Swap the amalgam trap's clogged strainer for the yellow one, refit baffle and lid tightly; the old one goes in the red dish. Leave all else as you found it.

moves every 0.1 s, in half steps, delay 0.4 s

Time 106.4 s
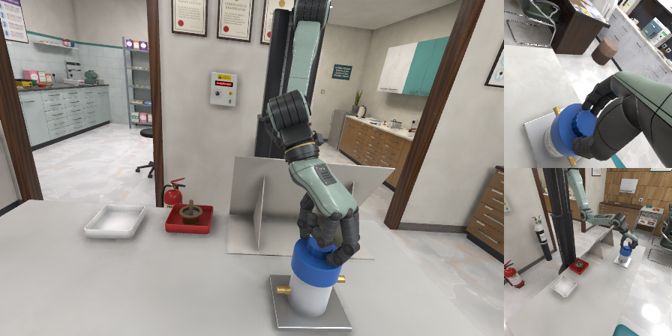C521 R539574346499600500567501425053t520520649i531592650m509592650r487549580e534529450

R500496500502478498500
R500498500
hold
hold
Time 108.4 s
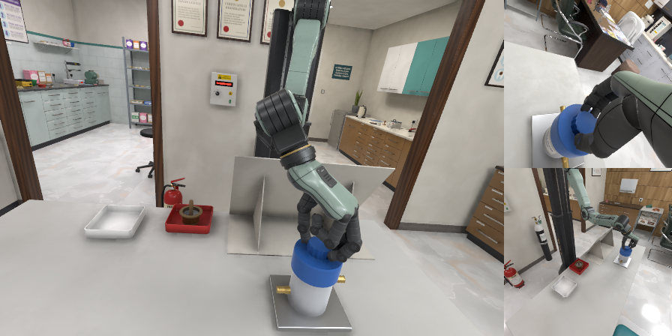C521 R539574346500600501577501436038t519528648i532584650m508586650r487549575e530524442

R500500500500564502500r500501497
R498500500500562500500
R498500500500562500500
R498500500500562500500t504532490r500501499
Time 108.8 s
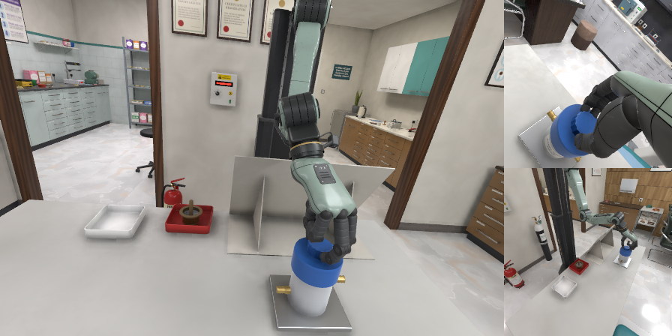C521 R539574346500600501533500405038t519527648i532584650m509586650r487550571e536532455

R498500500500562502500
R500500500500562502500
R500500500500564500500
R498500500500566500500
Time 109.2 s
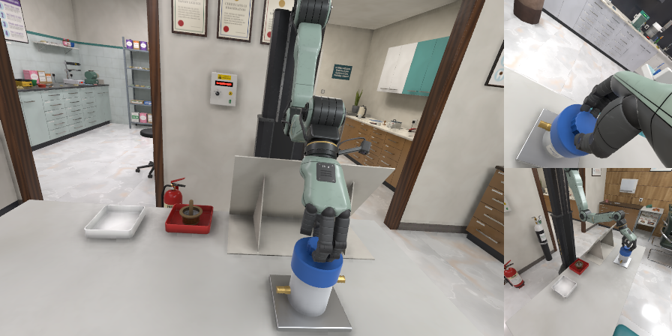C521 R539574346501600501485501401038t519527648i532584650m508585650r487551568e541535460

R498500500500568502500
R498500500502570502500
R500500500502574500500
R500500500500574500500
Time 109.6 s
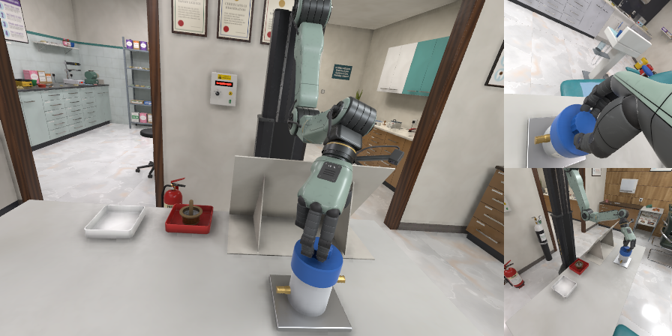C521 R539574346501600500440501420038t520527649i532584650m508585650r487552568e546534458

R498500500500572500500
R498500500502572500500
R500502500502570500500
R500502500502562500500
